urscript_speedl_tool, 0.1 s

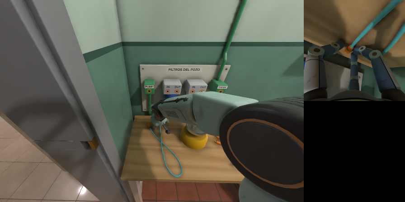R 37 507 474, -3 88 48, -100 -2 -3, 18, tips 0 -36 146, 5 2 144, -10 5 147. Base. Camera 523, 0 57 82, 100 0 0

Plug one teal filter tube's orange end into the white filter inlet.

speedl(in_tool([0.000, 0.000, 0.000, 0.00, 0.00, 0.00]), a=5)
rq_move(224)
set_thumb([0.000, 0.000, 0.000])
set_index([0.000, 0.000, 0.000])
set_middle([0.000, 0.000, 0.000])
set_base([0.000, 0.000, 0.00])
